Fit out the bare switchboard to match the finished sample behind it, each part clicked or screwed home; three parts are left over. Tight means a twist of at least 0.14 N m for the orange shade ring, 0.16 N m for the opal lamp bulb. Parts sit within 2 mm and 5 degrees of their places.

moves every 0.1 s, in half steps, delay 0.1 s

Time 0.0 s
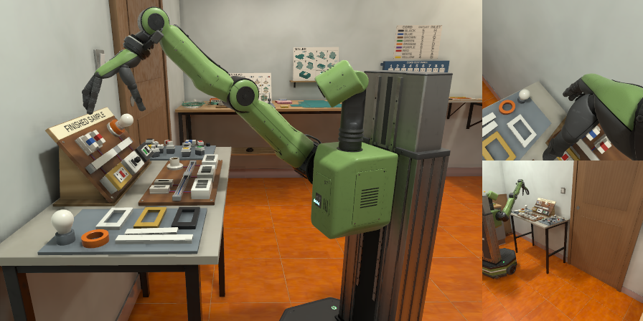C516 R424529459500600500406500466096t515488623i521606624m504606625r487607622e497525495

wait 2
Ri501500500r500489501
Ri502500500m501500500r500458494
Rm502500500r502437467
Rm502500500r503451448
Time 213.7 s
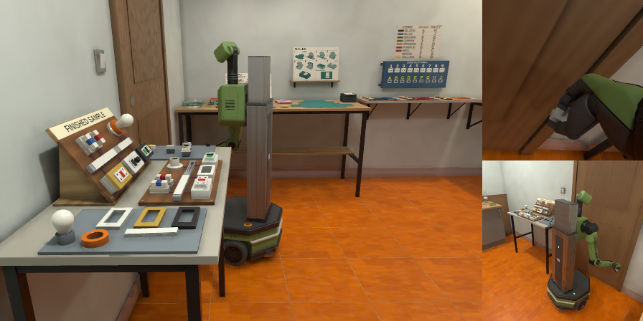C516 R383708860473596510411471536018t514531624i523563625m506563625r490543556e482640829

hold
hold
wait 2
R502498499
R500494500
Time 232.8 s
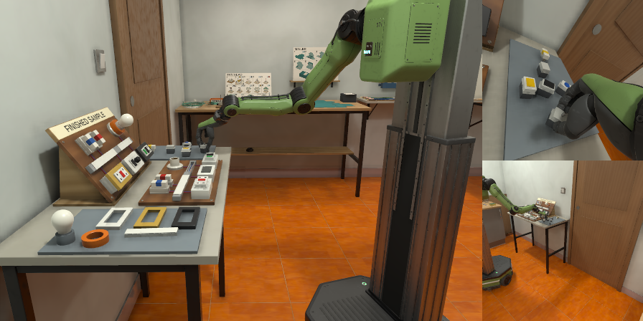C516 R458591611487599508420485558018t515530624i523563625m507563625r490543556e559543602

Rt500499500i500502500m500501500
Rt500498500i500503500m500503500
Rt500498500i500504500m500504500
Rt500493500i500507500m500508500r500499502
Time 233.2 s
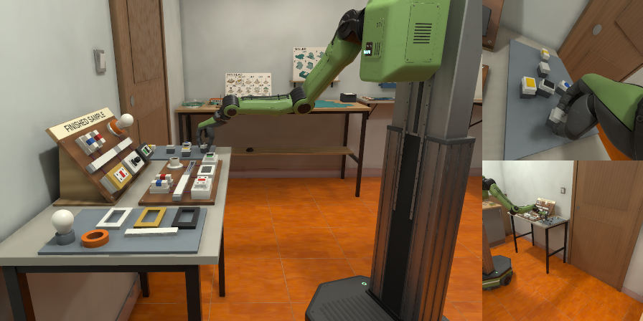C516 R458591611487599508420485558023t515527624i523566625m507566625r490543556e559543602

Rt500491500i500509500m500509500r500498506
Rr500497507
Rr500498506
Rt500499500r500500504
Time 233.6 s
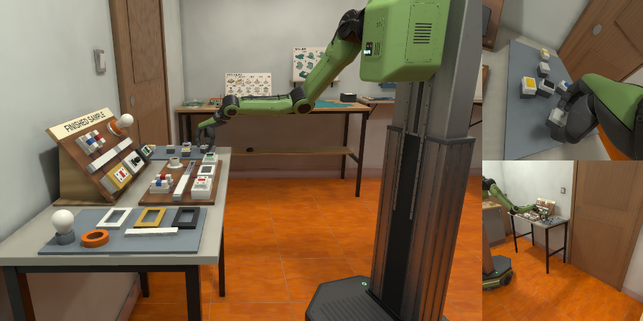C516 R458591611487599508420485558041t515519624i523575626m507575625r490540562e559543602

Rr500500503
hold
R501482497502500499500
R499452496504502499500
R499428503504506502500
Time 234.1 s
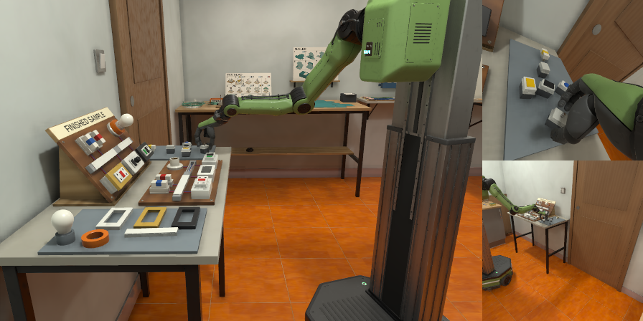C516 R458589611488599509420485558042t515518624i523575626m507575625r490540566e558543602

R502420513504516502500
R507434532499528498500
R511460551493542497500
R514480563489552498500
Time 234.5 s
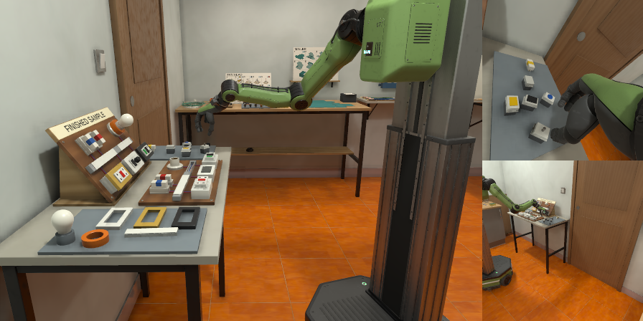C516 R459574615488599512427483567042t515518624i523575626m507575625r490540566e556539606

R518490565488556501500
R523494562488556501500
R527494557490556500500
R529494553490558500500
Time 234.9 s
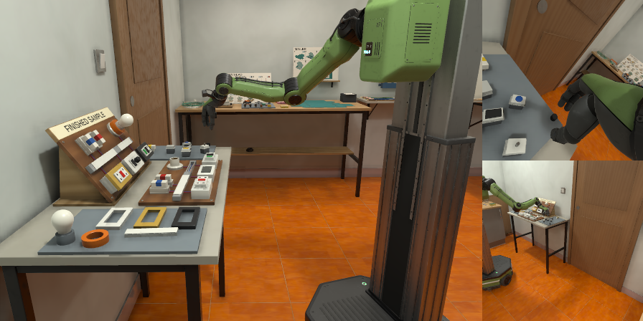C516 R463571628492599507460491591042t515518624i523575626m507575625r490540566e551534608

R530496547491558501500
R531496542493556500500
R532494536492556498500
R535494530493558497500
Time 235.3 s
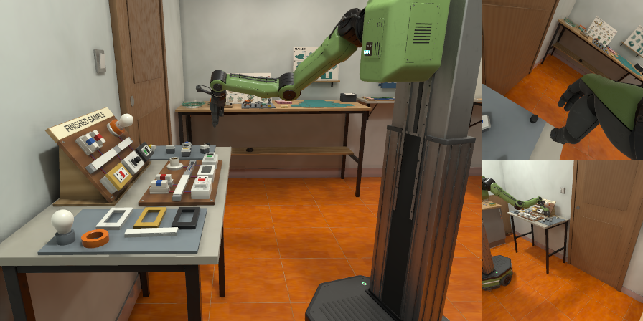C516 R469570638494600502503498600042t515518624i523575626m507575625r490540566e546529608

R535496522493558497500
R535496515494556495500
R536496507493554493500
R533496502494548492500
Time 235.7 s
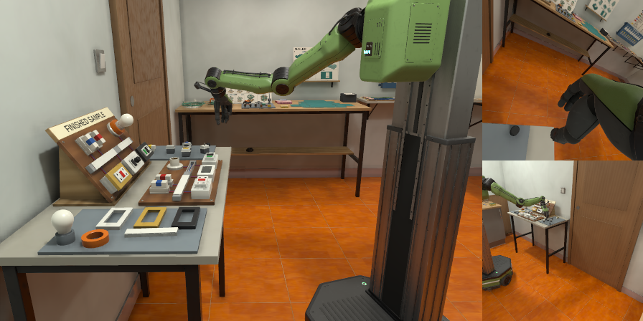C516 R476570643496600499545503589042t515518624i523575626m507575625r490540566e539523606

R527496496494538492500
R518498495495524493500
R509500496498510497500
hold
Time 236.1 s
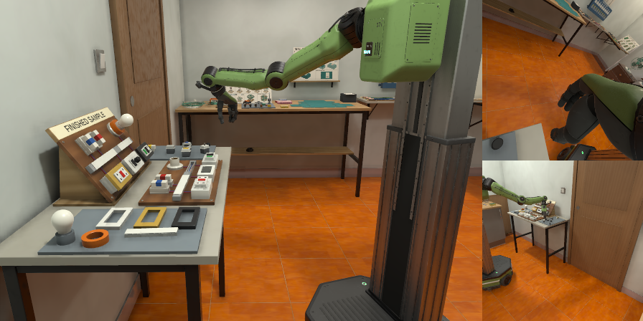C516 R481569643501600495569503573042t515518624i523575626m507575625r490540566e534518604

hold
hold
B503500505
B510500519
B519501538
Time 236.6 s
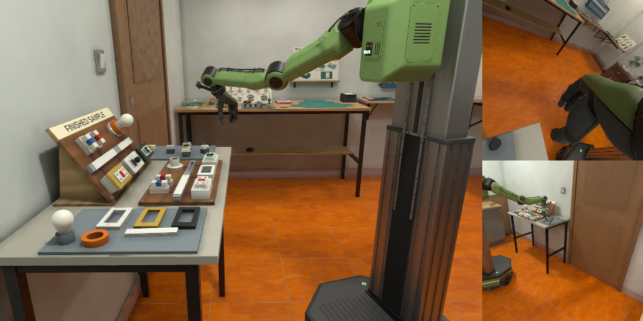C516 R481569642501600494569503572042t515518624i523575626m507575625r490540566e533518604

R494502495 B525501551
R493502490 B525501551
B520501541
R507496503 B511501523
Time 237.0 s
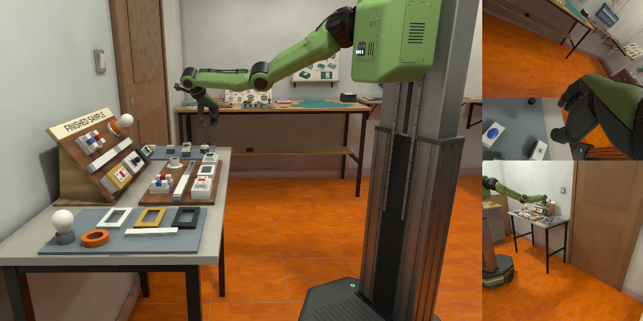C516 R458569619502600495560503580042t515518624i523575626m507575625r490540566e516518588

hold
R506498508
hold
R497500499
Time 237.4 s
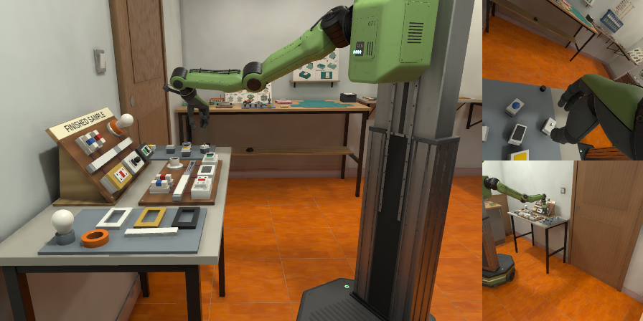C516 R453569611502600495556503583042t515518624i523575626m507575625r490540566e511518583

hold
hold
hold
R514530500506504501500
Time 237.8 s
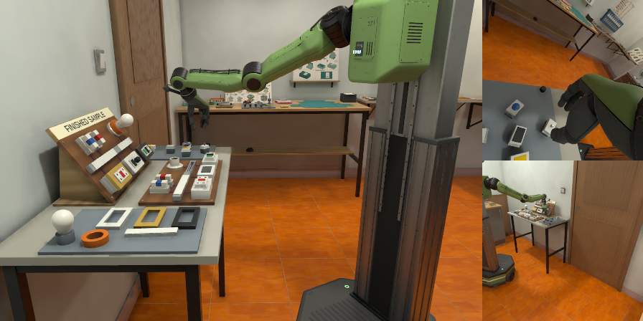C516 R453569612502600495556503583042t515518624i523575626m507575625r490540566e511518583

R525564497510506500500
R525580495508506502500
R518576495504506502500
R512558497
